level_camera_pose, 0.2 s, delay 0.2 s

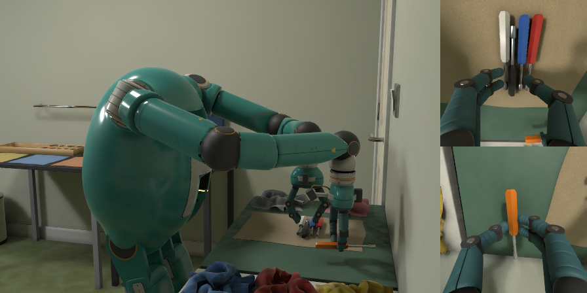R 284 431 1110, 0 100 1, 9 -1 100, 13, tips 0 -16 145, 12 14 146, -12 14 146. L 239 434 1309, 1 100 0, 96 -1 -28, 32, tips 0 25 145, 12 -24 146, -12 -24 147. Base. Camera 1299, 0 17 98, 100 1 0
R571608528500600501509499600013t500500500i500500500m500500500 L560608577501600500596499472032t500500500i500500500m500500500 B500500500

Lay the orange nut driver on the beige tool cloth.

R569606533500600500491500600000t500512495i500492497m500490497 L562604579501600500596499472032m500500499
